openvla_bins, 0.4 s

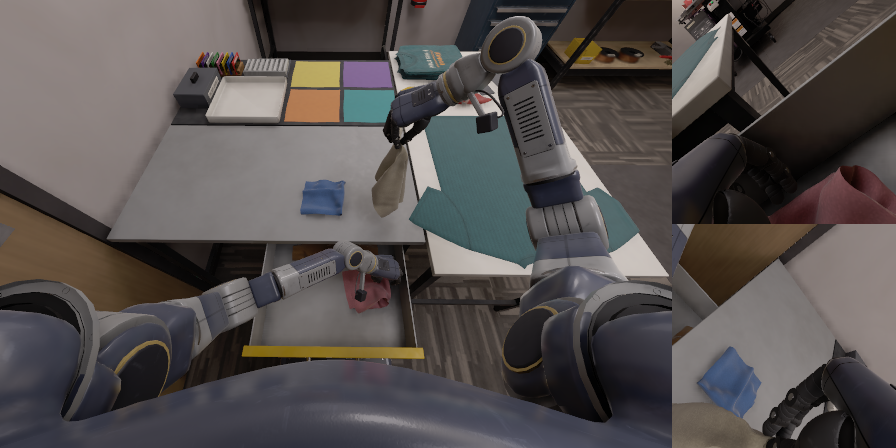R 148 -195 541, 0 26 97, -100 0 0, 0, tips 14 38 125, 25 49 125, 9 52 126, -10 43 56, -22 42 51. L 168 191 781, 11 50 86, -99 6 9, 30, tips 15 -24 124, 24 -70 125, 6 -68 125, -10 -41 66, -22 -40 59. Base. Head 0 60. Camera 1436, 0 -50 -87

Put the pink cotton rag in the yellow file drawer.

128 128 128 128 128 128 0 128 128 128 128 128 128 128 128 128 128 128 128 128 128 128 130 121 116 128 131 126 87 128 128 128 128 128 128 128 126 129 128 128 128 128 128 128 128 128 128 128 128
